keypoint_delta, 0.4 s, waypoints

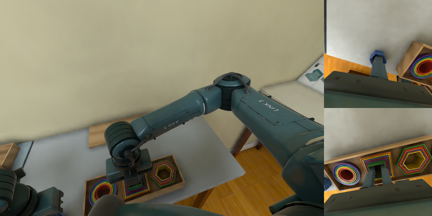R -86 458 180, 0 100 -1, 95 0 31, 18. L -286 468 81, 0 100 0, 90 0 43, 0. Base. Camera 503, 0 66 75, 100 0 0

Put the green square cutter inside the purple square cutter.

R501517500495499498503500501 L500511500500501501500501501
